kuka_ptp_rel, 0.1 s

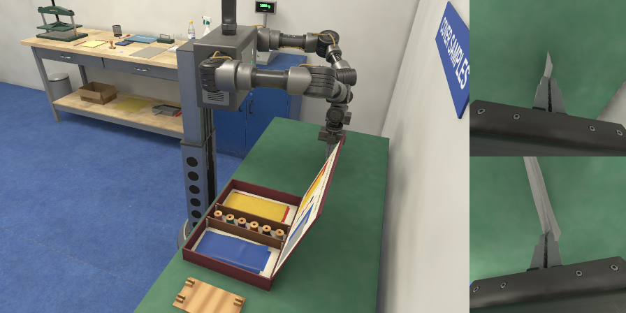R joints 95 6 -120 87 -61 7 87, 533 -80 949, 0 0 -100, 100 -10 0, 2. L joints 92 10 -114 82 -67 5 68, 552 106 950, -1 0 -100, 100 -9 -1, 2. Torso joints 840. Base. Camera 469 -1369 1752, -23 80 -56, 96 28 0

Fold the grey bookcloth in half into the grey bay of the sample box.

R: PTP_REL {A1 0.41, A2 0.35, A3 0.89, A4 2.18, A5 -0.81, A6 -0.62, A7 2.85}
R: GRIP(4.5)
L: PTP_REL {A1 0.61, A2 0.45, A3 0.35, A4 1.63, A5 -0.37, A6 0.01, A7 -0.22}
L: GRIP(2.5)
